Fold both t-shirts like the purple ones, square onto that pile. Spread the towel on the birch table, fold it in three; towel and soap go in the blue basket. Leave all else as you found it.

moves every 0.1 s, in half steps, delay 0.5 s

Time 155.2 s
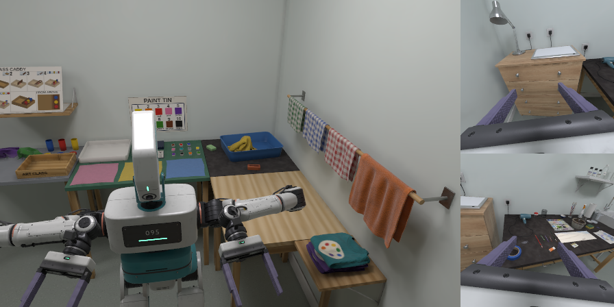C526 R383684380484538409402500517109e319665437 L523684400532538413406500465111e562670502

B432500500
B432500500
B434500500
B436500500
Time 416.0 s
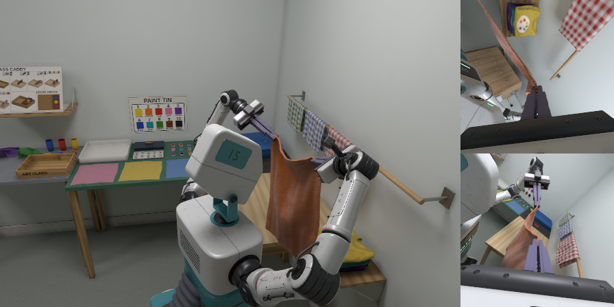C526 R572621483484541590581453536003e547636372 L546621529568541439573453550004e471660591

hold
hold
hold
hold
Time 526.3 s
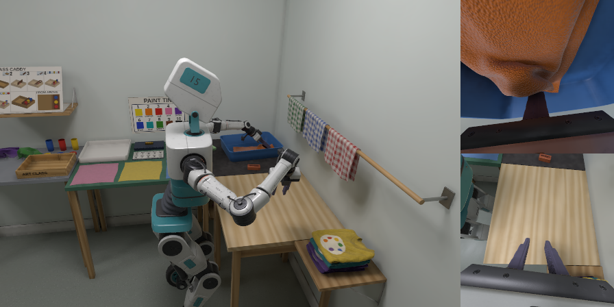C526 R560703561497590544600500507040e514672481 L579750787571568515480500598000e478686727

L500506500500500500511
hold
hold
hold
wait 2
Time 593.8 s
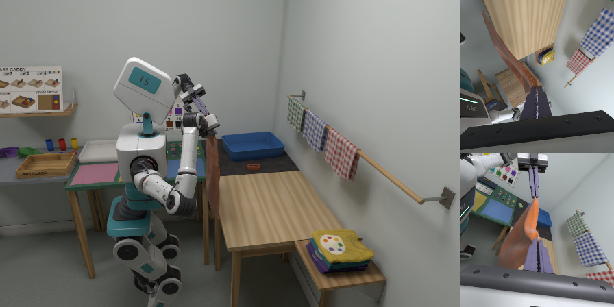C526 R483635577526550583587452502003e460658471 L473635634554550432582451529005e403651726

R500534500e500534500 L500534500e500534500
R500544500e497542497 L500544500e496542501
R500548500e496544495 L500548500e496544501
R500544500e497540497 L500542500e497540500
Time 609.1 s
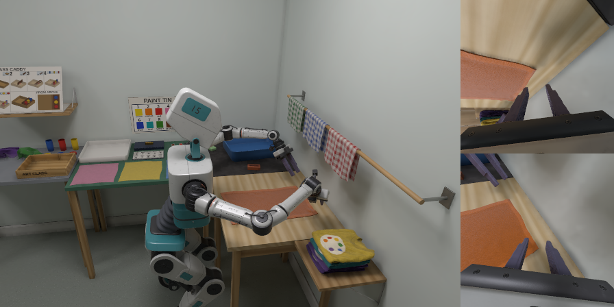C526 R617735591532574559590496457046e536707510 L604735663550574456569496572046e498693715

R512530511498504507500 L511528491499496508500
R509530511498504507500 L508530491501496507500
R508530509498504507500 L506532495501496507500
R505532503500504506500 L505532496500496506500
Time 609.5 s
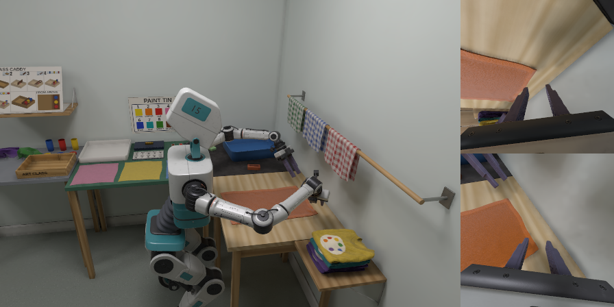C526 R618737592531575558589498455046e537707513 L605737661549575457568498573046e500693713

R501530502500504503500 L502532499500496506500
R500528500 L500528500
R500526500498500501500 L500524500
R500522500 L498522501
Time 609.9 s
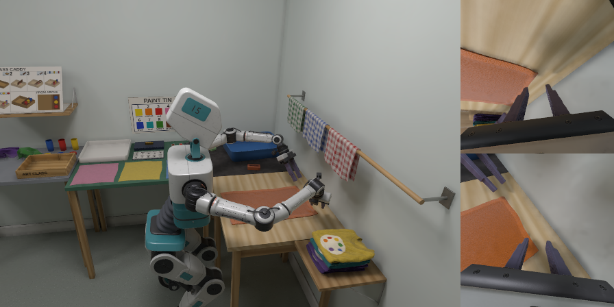C526 R621743595528577557588502453046e539708518 L607744659546578458566502575046e504695709

R500516500 L498518501
R502514499 L500514500
R500514500 L502512499
L500508500
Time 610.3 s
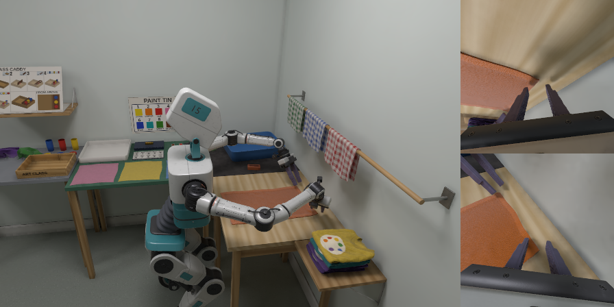C526 R621750595527578556587505451046e539710519 L608750659543580458564505577046e506698707

L500504500
hold
L500504500
R499506498500500500495 L500504500500500500495
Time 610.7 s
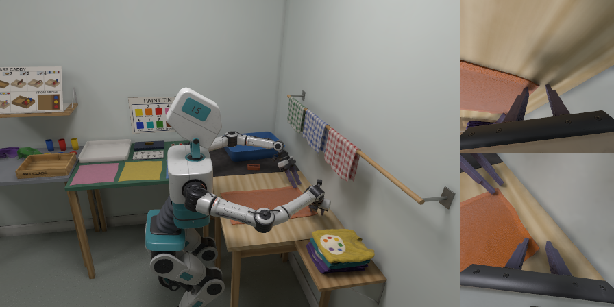C526 R621754595527579555587505451046e539712520 L608754659544580459564505577046e506700707

hold
hold
hold
R500506500498500501494 L500504500500500500494
R498506501 L499504498
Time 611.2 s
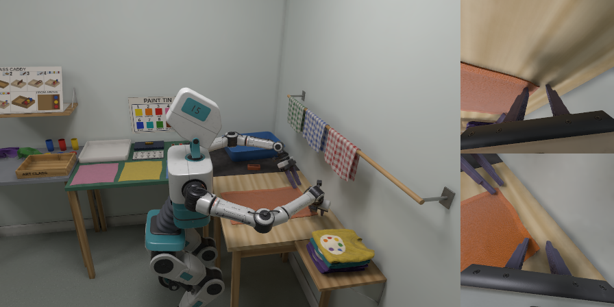C526 R621755595527579556587505451046e539712520 L608755659544580458564505577046e506700707

R497506503498500501494 L497504497501500502494
R494506502498498501500 L496504495500502503500
R494506502500498503492 L496506495498502501493
R493506504 L495506494498502501500
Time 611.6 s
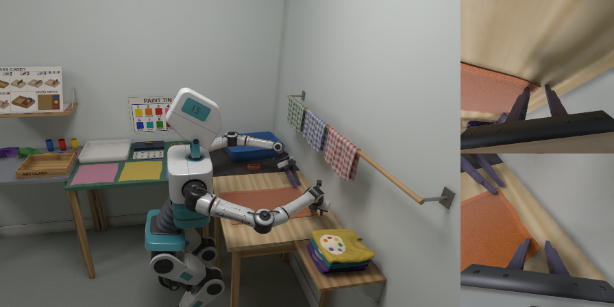C526 R621755595527578556587505451041e539712519 L608755659544579458564505577041e506700707

R494508502498498501495 L496506495500502503494
R494508502 L495506494
R494508502498500501494 L496506495500500500494
R493508504 L496506495
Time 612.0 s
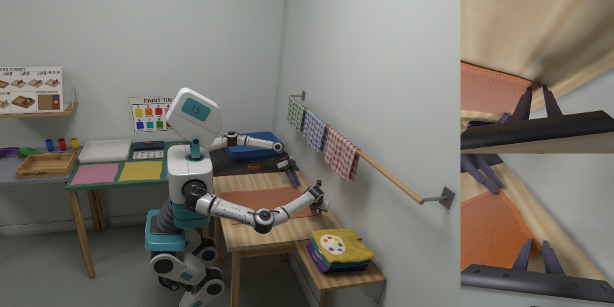C526 R621755596526578556587506451029e539712520 L607755658543580458564506576029e506700707

R493508504498500501497 L496506495501500502497
R493508504 L495506494
R494508502500500500495 L496506495e500494500
R493508504 L496506495e500494500
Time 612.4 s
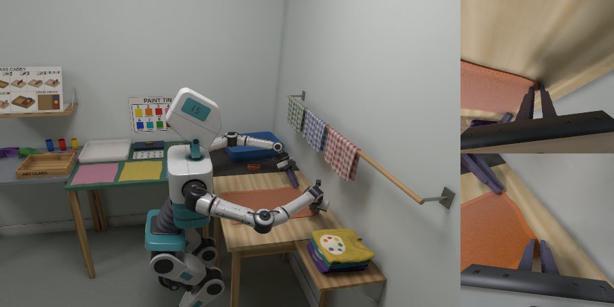C526 R619755597525578557588506452016e539712520 L606755657542579456565507576016e506700707

R494508502 L496506495e500498500
R496508501 Le500502500
L497506497
hold
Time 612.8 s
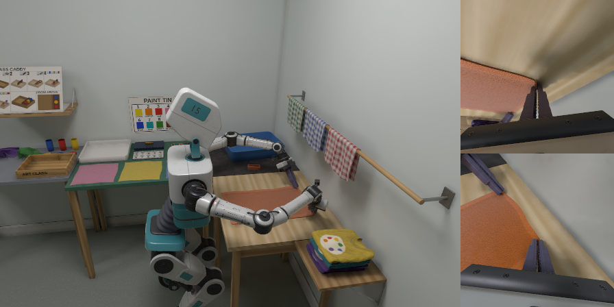C526 R618754597525578557587506452005e539713519 L605755656543579456565507576006e505700708

hold
hold
R493494501497494500500 L496492498502506499500
R489480499496488495500 L490478498505510496500
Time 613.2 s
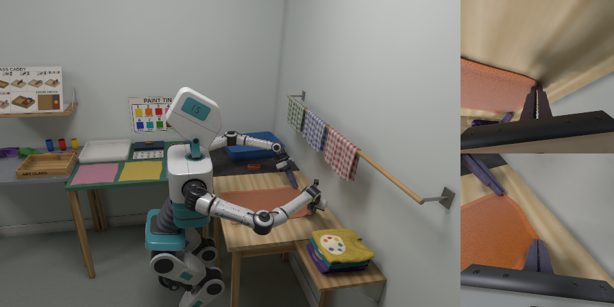C526 R617754598526578557587506452003e538713518 L605755655543579457565506576005e505699708

R487470498496486493500 L487470498505512493500
R485466497496486493500 L486468496505514493500
R480468498498486491500 L483468496505516493500
R478468495498484491500 L479468494505516493500
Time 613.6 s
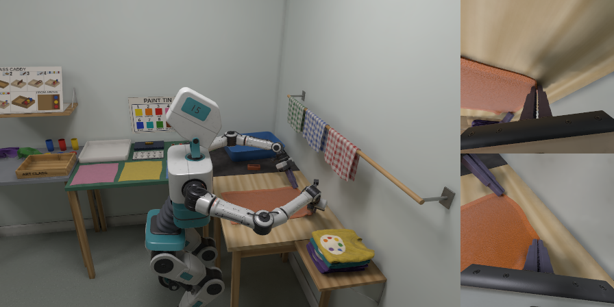C526 R617754598526578557588506452003e538713518 L605755655542579456565506575005e505699708

R474466494498482491500 L476466494506516492500
R469466495497482490500 L472466492506518492500e482478516
R465468493497482490500 L468468493506518492500e485480516
R462468493497480490500 L464470491506520492500
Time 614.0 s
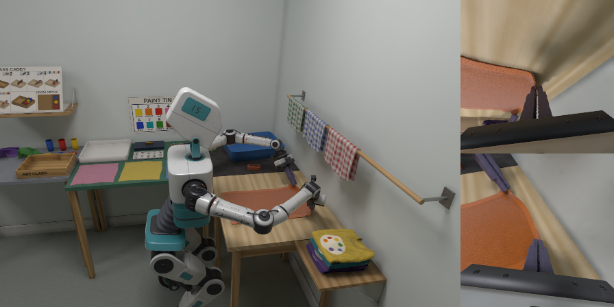C526 R614748598524578557592500461002e538710516 L602749654542579455573500569005e503697710

R458470491497480490500 L461472491508520491500
R453474491494480490500 L457474489508520491500
R448476489495478488500 L451474489508520491500
R446478489497478490500 L450480490508520491500
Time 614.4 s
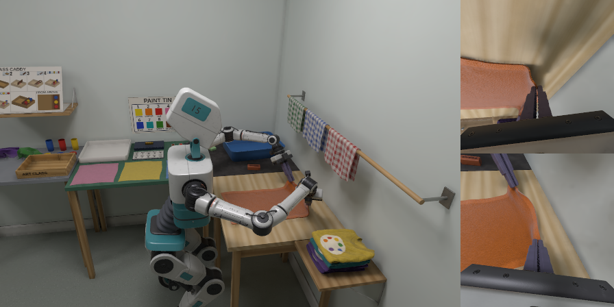C526 R608741596523578558596492473002e537709511 L596741653541579454581492558005e500694713

R444484487497478490500 L448484489506522492500
R441488487495478488500 L447488487506522492500
R441492487497480490500 L444492487506522492500
R440498485496480493500 L443496488508520494500e469492519
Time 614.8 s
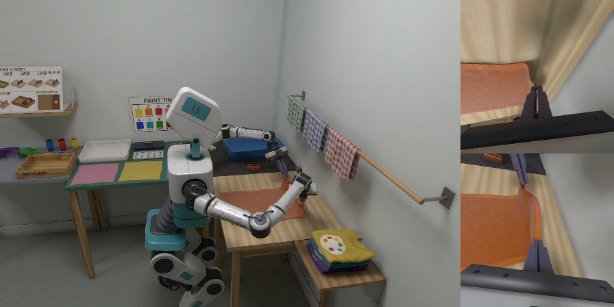C526 R598734594521578559598483488002e534706505 L587735650540578452588483545005e495692718

R440504485495480494500 L444502490506518495500
R441506487495480494500 L446506489505518496500
R444510490496482495500 L448512489506518498500
R447516487496482495500e475496471 L451518489506518498500
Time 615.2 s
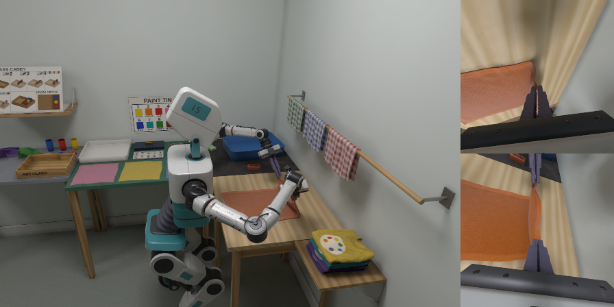C526 R585731591518578560596474505002e529706498 L575732648538578450592474530005e489691723

R450520487496482495500e476498475 L453520491506518498500
R451522489496482495500 L455522491505518496500
R457528489496484495500 L459524492505516496500
R461530488498484494500 L462530493506516498500
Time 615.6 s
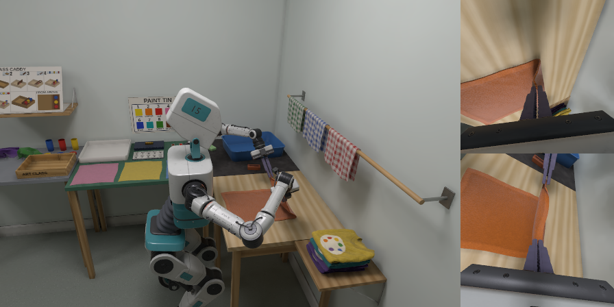C526 R572732588514579559593469519002e524707491 L563732646534579449594469515005e483691727

R465530490498484494500 L468530493506516498500
R468530493496484495500 L471530493506514498500
R474530494496486495500 L473530496504514499500
R476532494497486497500 L476530497503514497500
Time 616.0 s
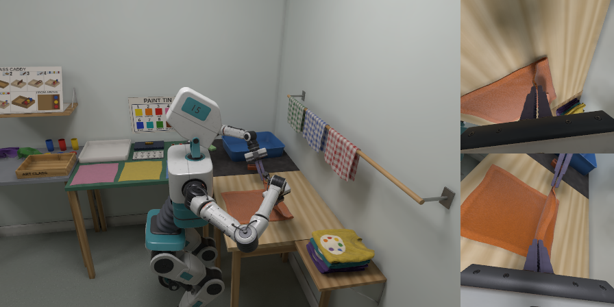C526 R561736586510580559589466532002e519707486 L553737644530580448594466501005e478692729

R482530494497488497500 L482530497505512496500
R483528496496488495500 L486528496505512496500
R486526496496488495500 L490526498503512497500
R490524498497490497500 L492524499503510497500
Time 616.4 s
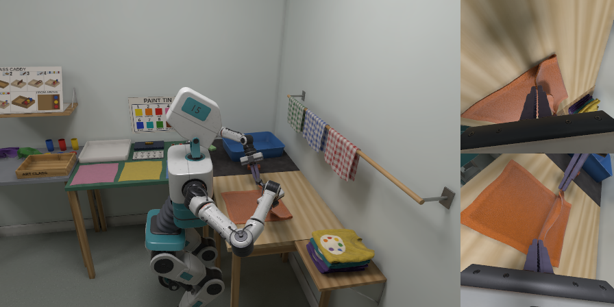C526 R554743584506581558583463542002e515709482 L545743642526582448593464489005e476695731

R496516498499494498500 L494514500
hold
hold
hold
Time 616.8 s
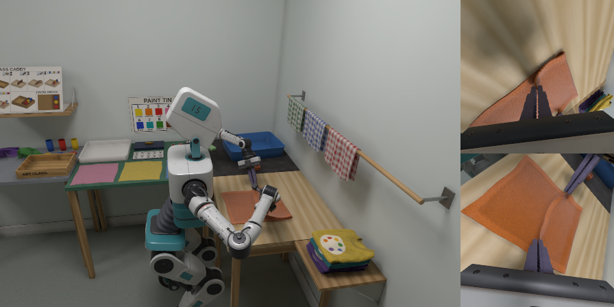C526 R550749583504583556577462551002e512710481 L542750642523582448590461479005e475697731

R495502497 L497500503
R490502495500500500510 L493500504500500500507
R491502492 L491500505
R492502494500500500516 L494500505501500502513
R492502494497498503500 L491500505501502504500
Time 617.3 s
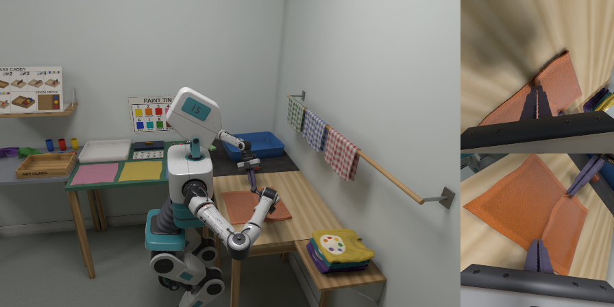C526 R549752583503583556575461554002e512711480 L541752641522583448589461476005e474698731

R489502491495496507500 L490502506502504506500
R487502488494494508500 L485502510503506510500
R486502486492492509500 L481502511505508512500
R483500483491492511500 L479500513505508512500
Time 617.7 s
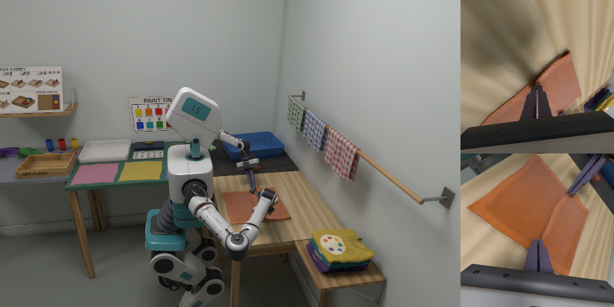C526 R547753582503583556575461553002e510711479 L539752642522583448589461476009e473698732

R480496483489490512500 L479496513505508515503
R480488483489490512500 L479486513506510516500
R483480483489490512505 L478480511506510516506
R480476488491490511500 L474478504505510515500
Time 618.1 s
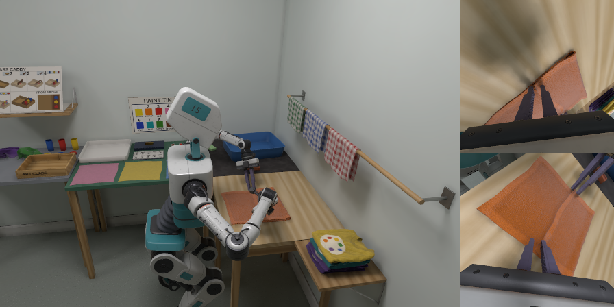C526 R544753579497585553575467557018e510711479 L536753644516585450590467472018e473698732

R478476495492492509510 L471478496505510512505
R475478498493492511500 L467478492505510512500e509480495
R472478498493490511515 L463480490503510513505
R468480496491488511500 L458482491502510514500
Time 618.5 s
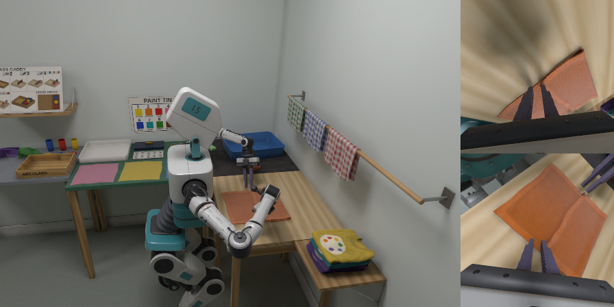C526 R540751575486588545573478565018e513710481 L532751647503588452591478465024e475697731

R463484497491488511505 L454486489502512514505
R459490498492488512500e513490512 L453490488503512513500
R456494498493490511500 L451494486503510510500
R456498501498494507500 L451500486500506506500
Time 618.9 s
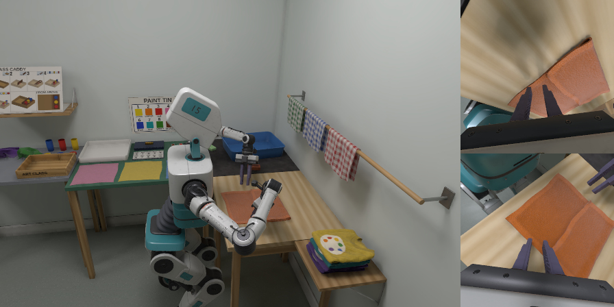C526 R535746574476589539570488571033e517709484 L525746646491589456590488458034e478694730

R454504502503498503505 L451506486497502503504
R453508503506500500500 L451510486496500501500
R451512505 L450512485496500498500
R451516505503498500500 L452516483496500498500
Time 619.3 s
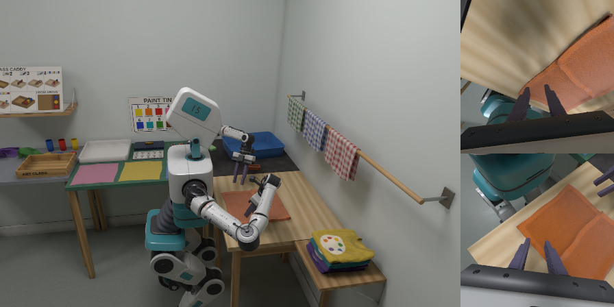C526 R527743574466589531564498577038e521707487 L515743644479589459587498450039e480692728

R453518503506498500504 L453518485496500498504
R456520504 L456520488497502500500
R459520504503500500500 L461518488497502500500
R476514502 L478512493
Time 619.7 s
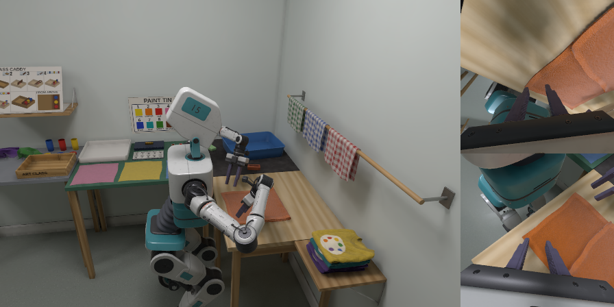C526 R516744574464588532562498578043e518707485 L504744641477588457586498449043e477692730

R493504501 L493504498
R500500500
hold
R500500500 L500502500
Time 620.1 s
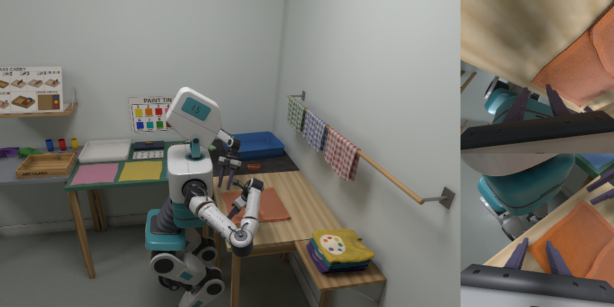C526 R506748575464587534562495579047e514708482 L494748638478587456586495448047e472694732

R498508501 L500510500
R497518503 L499518498
R496522501 L497520497
R496522501 L497520497
R498518501 L499518498
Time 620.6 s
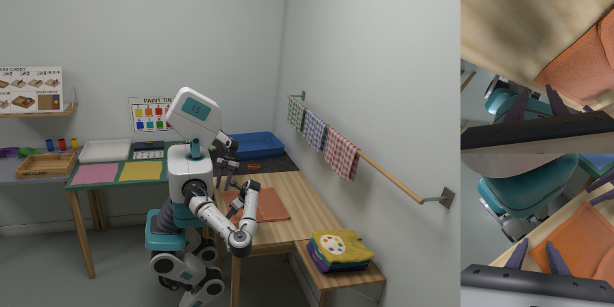C526 R504749575463587534562495578047e513709481 L492749637478586455585495448047e470695733

R500514500 L500516500
R502508499
hold
hold
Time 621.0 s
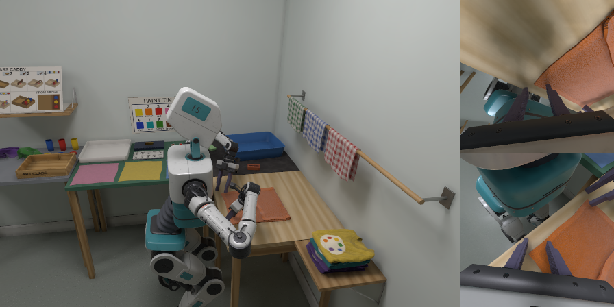C526 R503753576463587534562495578047e513710481 L492753637478586455585495448047e471697733

R500504500500500500494 L500504500500500500494
hold
hold
L500504500
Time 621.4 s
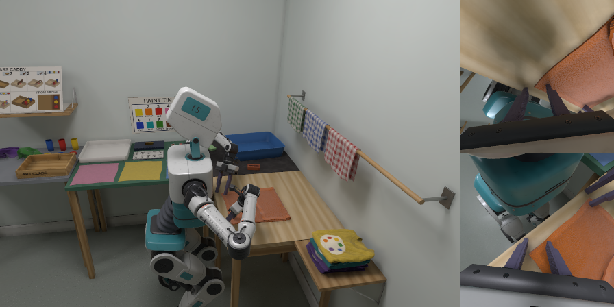C526 R503755576463586535562495579047e512711480 L491755636478586455585495448047e471698733

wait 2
R500504500498502501494 L502504499501498502494
R501504502 L503504497500498500500
R504504502500500500493 L504504499500500500494
R505504503 L506504498502500499500
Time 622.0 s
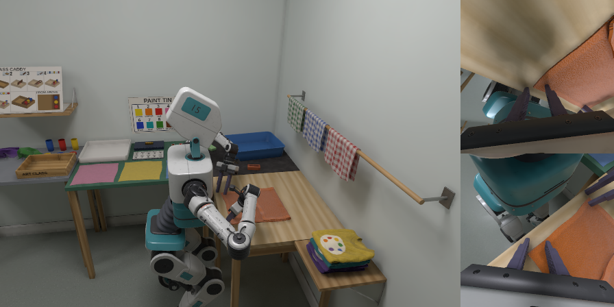C526 R503755576464586535562494578041e512711480 L492755636478586455585494448041e470698733

R505504503499502498493 L506504498502498499492
R505504506500502497500 L506504498499498498500
R504504505500502497494 L504504499499498498494
R505506503 L509506498
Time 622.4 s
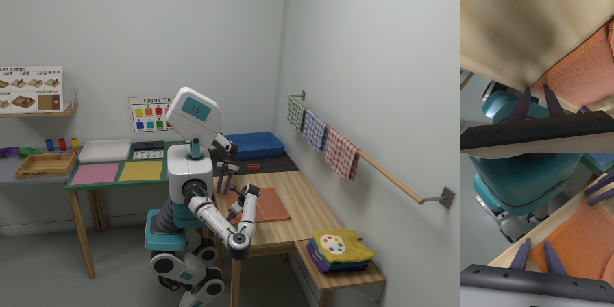C526 R503755576464586535562494578035e512711480 L492755636478586454586494449035e470698733

R505506503498500501494 L506506498503500500495
R507506505 L506506498
R505506503497500500497 L506506498501500502496
R507506505499502498500 L507506496
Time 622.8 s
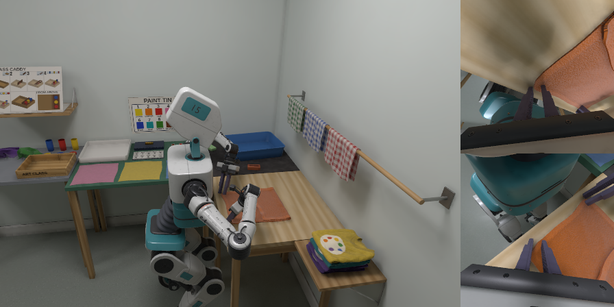C526 R504755578465586537562492578022e512711481 L493755635480586453586493449022e471698733

R504506505 L504506499
R504506505500500500495 L504506499502500499495
L506506498
R504506502
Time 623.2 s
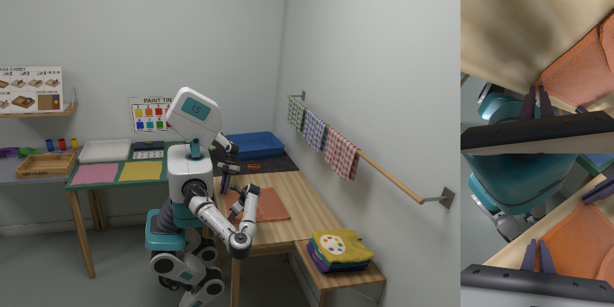C526 R505755579465586537563492578010e513712482 L494755634481586453586492450011e472698732

hold
hold
hold
R507492502497506503500 L507492502501494504500
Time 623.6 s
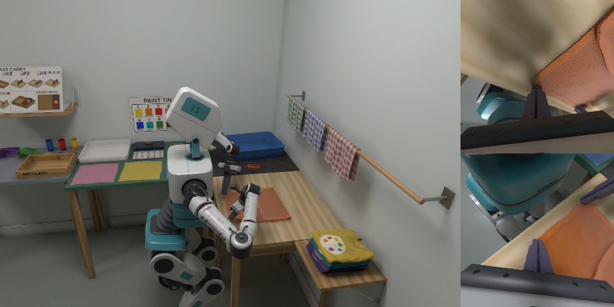C526 R506755580465586537563492577003e514712482 L495755634481586453586492450003e473698732

R511478504495512504500 L511476501502488506500
R514470504495512504500 L514468501502488506500e503478497
R514468504497514505500e508484503 L515468503501488504500
R520466504497514505500 L521468503501486507500
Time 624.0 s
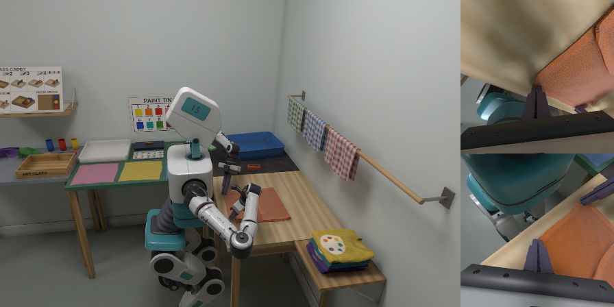C526 R506755580465586537563492578003e515712483 L496755634481586453586492450003e474698732

R522466505497516505500 L524466503501484507500
R526468506495516507500 L527466504501482507500
R532466507495518507500 L531466505501482507500
R538466507495518507500 L536466506502482509500
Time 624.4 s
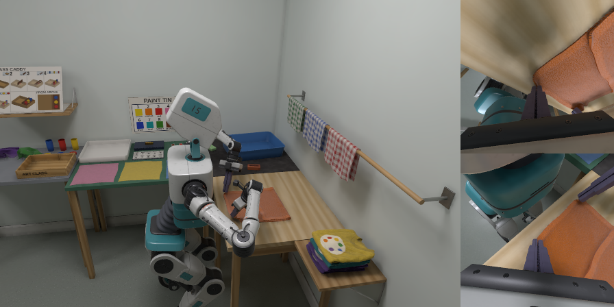C526 R509750580466586537569496573002e516711484 L498750634481586453590496456003e474695731

R541468508497518508500 L542468506502482509500
R546470508495520507500 L548470507502482509500
R549472511495520507500 L549472508502480509500
R553474510495520507500 L553474510502480509500
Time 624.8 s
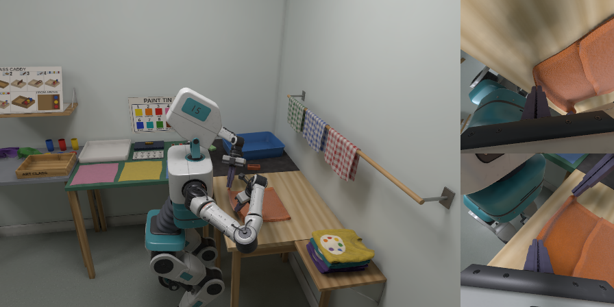C526 R514743582466586539577501564002e519707485 L504742635483586451595501468003e475692731

R556478510495520507500 L556478510502480509500
R560482512495520507500 L560482509502480509500
R561488513495522507500 L562486511502478509500
R563492512495522507500 L563492512501478507500
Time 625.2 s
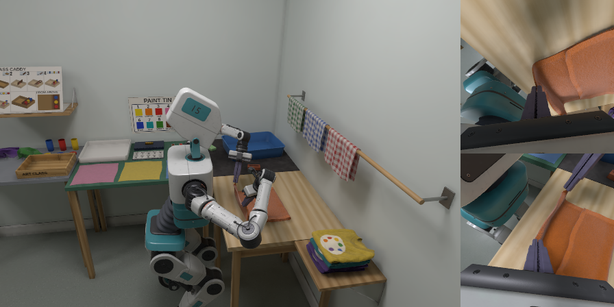C526 R524735583467585541585508552002e522705489 L513735636483585450598508481003e478689729

R564496511495520507500 L563498512502480506500e521490485
R564502511495520507500 L563502512502480506500e524492482
R562506511497520505500 L562504511501480507500e524496482
R559510510497520503500 L560512512501480507500e524502482
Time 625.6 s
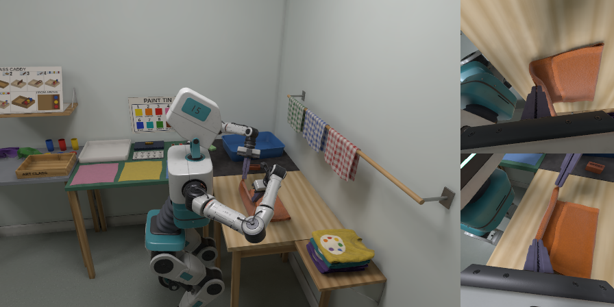C526 R536731586468585543591515538002e527703494 L526731638485585449599515496003e483687726

R559514510495518504500 L559516510501480504500e524504482
R555520509497518505500 L555520509501482504500e518502484
R550524510497518505500 L552522511501482504500
R546526508498520504500 L547524509501482504500
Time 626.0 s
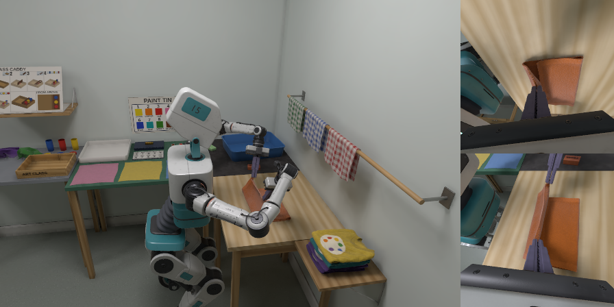C526 R550730588470584544595522524002e531701500 L540730641488585448597521511003e489686722

R543528508497518503500 L542528509502482506500
R539530506495516504500 L538532507502482506500
R534532506497516505500 L535530507501484504500
R528532505498516504500 L529530507501484504500
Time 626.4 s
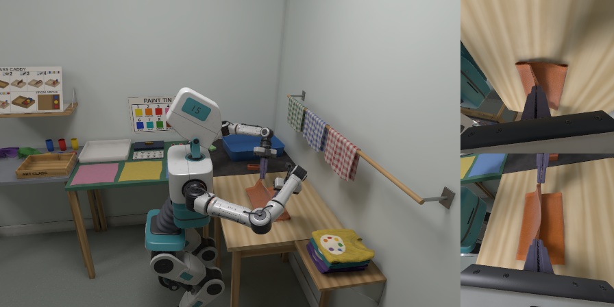C526 R563734590472584546596526510002e534701505 L552734643491584447593526524003e494686718

R525530505498516504500 L525532505501484504500
R521528503497514503500 L520530504501486504500
R517530501497514503500 L517530504501488504500
R514528501498512504500 L513528502501488504500
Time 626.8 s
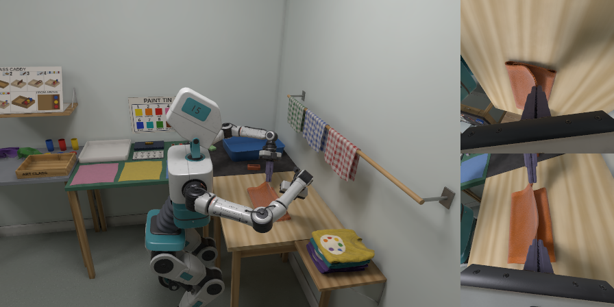C526 R572740592475585547595530497002e536703509 L561740645494585447588530537003e498688714

R511524501498510504500 L510524502500490503500
R506514500498508501500 L507514502500494500500
hold
hold
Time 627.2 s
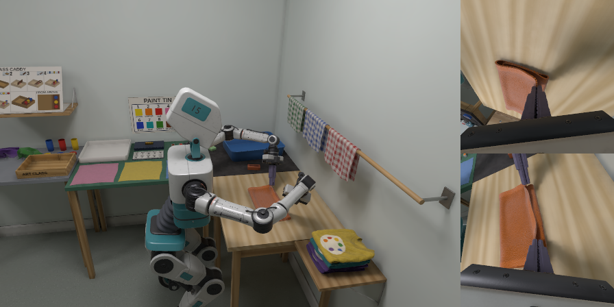C526 R577747593478585548594532486002e537705511 L567747646496585447583533546003e500691713

hold
R504500499 L504500502
R509500498 L507500505
R510502497 L508502506
